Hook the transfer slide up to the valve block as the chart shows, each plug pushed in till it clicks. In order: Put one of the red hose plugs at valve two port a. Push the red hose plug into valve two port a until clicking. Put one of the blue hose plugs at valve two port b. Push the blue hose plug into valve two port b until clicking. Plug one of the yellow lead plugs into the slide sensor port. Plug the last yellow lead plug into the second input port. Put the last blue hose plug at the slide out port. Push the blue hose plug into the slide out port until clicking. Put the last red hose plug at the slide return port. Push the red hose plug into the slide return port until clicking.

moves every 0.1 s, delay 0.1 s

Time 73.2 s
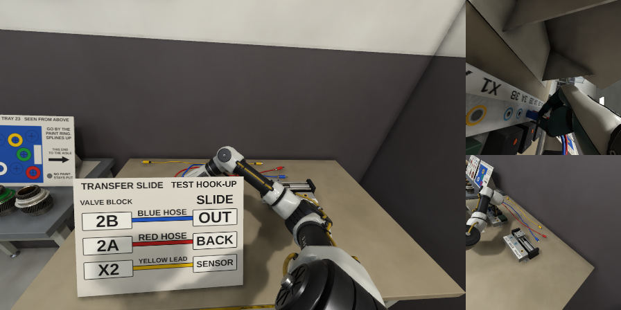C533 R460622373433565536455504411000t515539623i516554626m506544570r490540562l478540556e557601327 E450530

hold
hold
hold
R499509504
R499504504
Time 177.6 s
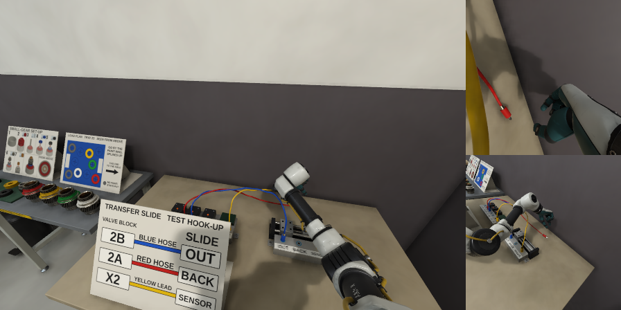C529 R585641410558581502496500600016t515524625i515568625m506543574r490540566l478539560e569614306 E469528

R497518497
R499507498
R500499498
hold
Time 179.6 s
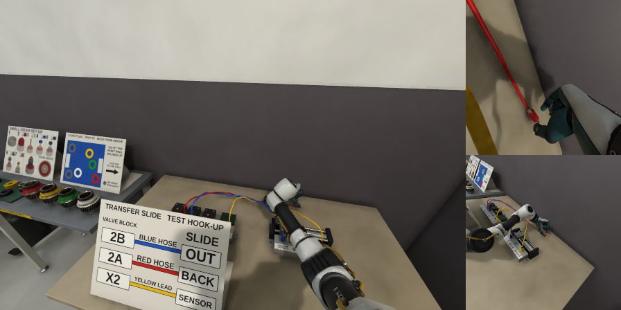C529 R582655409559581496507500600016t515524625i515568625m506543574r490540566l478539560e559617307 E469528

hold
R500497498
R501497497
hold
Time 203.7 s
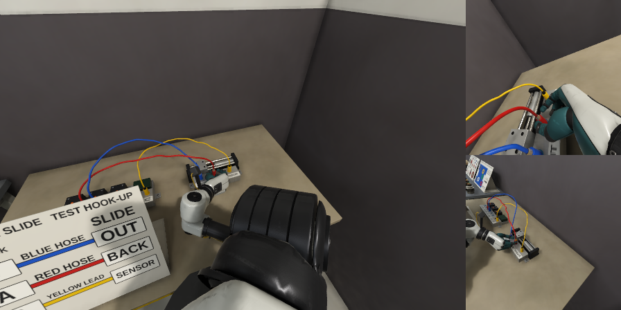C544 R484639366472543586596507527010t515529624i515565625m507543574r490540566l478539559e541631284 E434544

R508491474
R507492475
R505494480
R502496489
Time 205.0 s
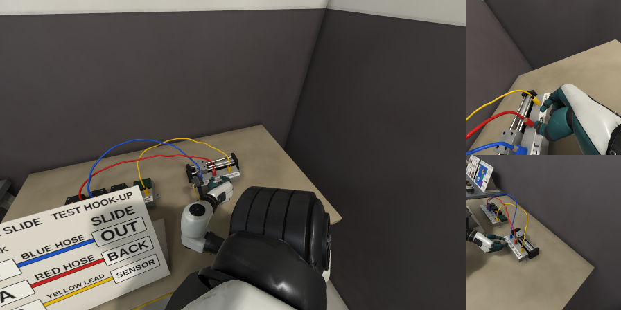C544 R487636356472543586596507527010t515529624i515565625m507543574r490540566l478539559e543631273 E434544

R499487496501497499500t500487500i500513500
R499476492502494498500t500485500i500515500
R498473491503489497500t500488500
R496480493505486496500
R494487495506483495500
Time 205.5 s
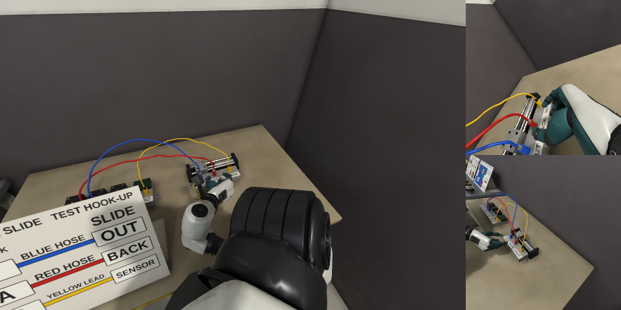C544 R487628353465542584593504537031t515515624i515579625m507543574r490540566l478539559e548629270 E434544

R493492496505482495500
R491495495505482495500
R490497494504482495500
R489497492504482495500
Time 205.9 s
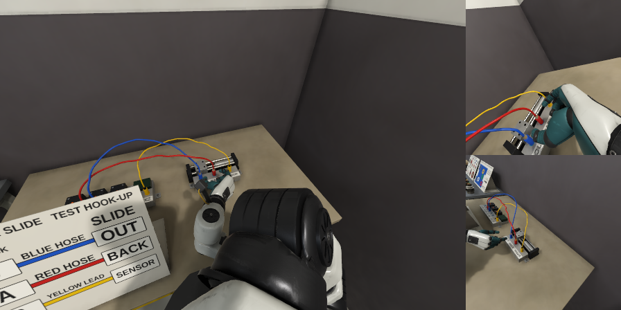C544 R484625351449539576582494558032t515514624i515579625m507543574r490540566l478539559e559623270 E434544

R489495491504482495500
R488492489505482495500
R487488489506482495500
R486484488506482495500
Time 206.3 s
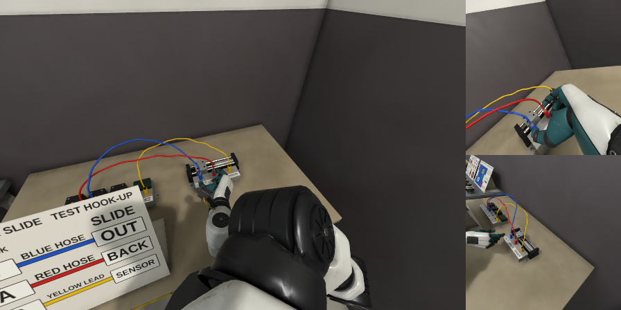C544 R479624347434539564565485575032t515514624i515579625m507543574r490540566l478539559e568616273 E434544

R485482488507482495500
R484482487507483495500
R484484487506484496500
R484487487505485496500
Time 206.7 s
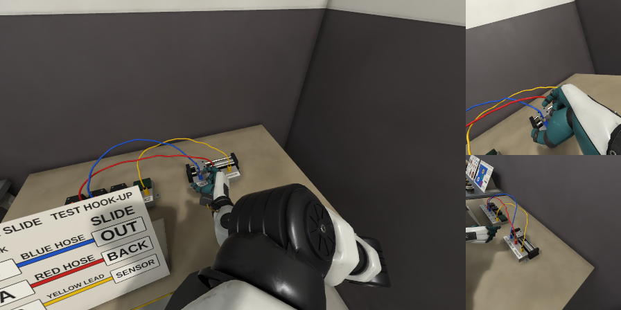C544 R473617342423539551544474586032t515514624i515579625m507543574r490540566l478539559e575608282 E434544

R486491488504487496500
R491495492502492498500
hold
hold
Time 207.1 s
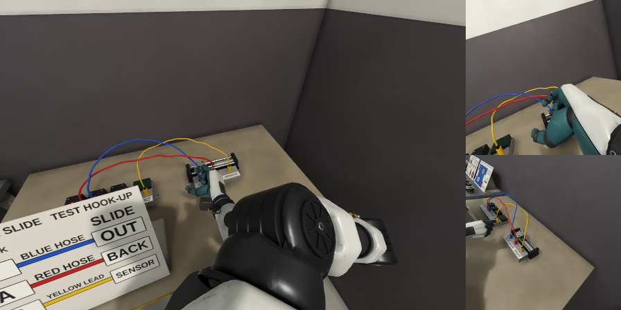C544 R469614338418540541530469590032t515514624i515579625m507543574r490540566l478539559e578604288 E434544

hold
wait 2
R497500500
hold
hold
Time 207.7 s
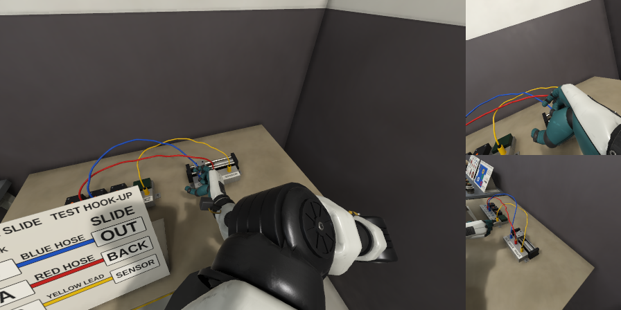C544 R469615339418540541530470590032t515514624i515579625m507543574r490540566l478539559e578604288 E434544

hold
hold
hold
hold
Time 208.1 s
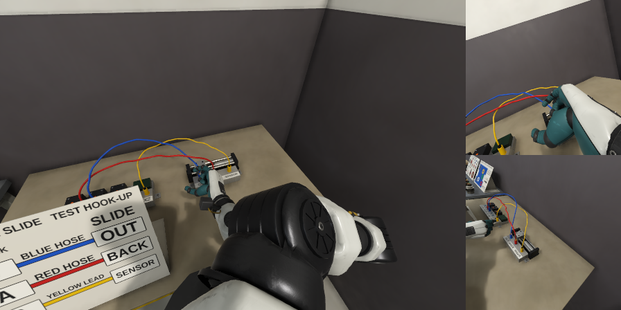C544 R469615339418540541530470590032t515514624i515579625m507543574r490540566l478539559e578604288 E434544

hold
hold
hold
hold
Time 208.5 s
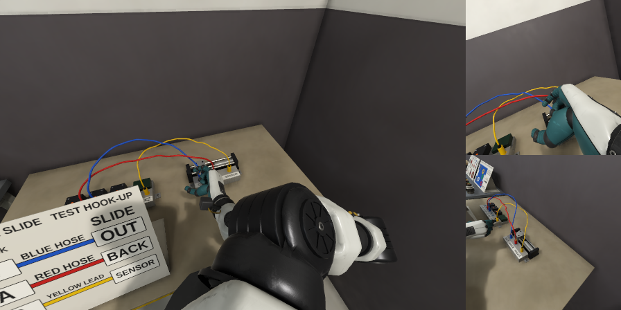C544 R469615339418540541530470590032t515514624i515579625m507543574r490540566l478539559e578604288 E434544

done
